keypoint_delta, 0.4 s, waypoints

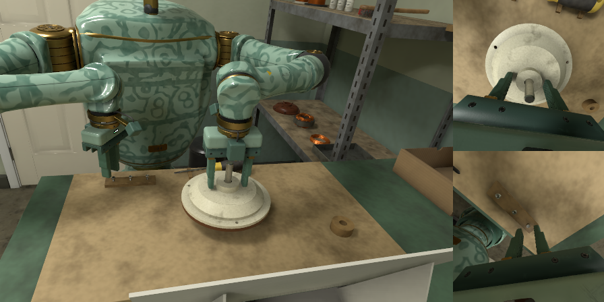R -242 417 619, -1 100 0, -27 0 -96, 23. L 37 374 543, 0 100 0, 98 0 21, 64. Base. Camera 471, 4 48 87, 100 -9 0

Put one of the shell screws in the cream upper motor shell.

R499515499495499479508500523 L500500499501499503502500501 B500500500
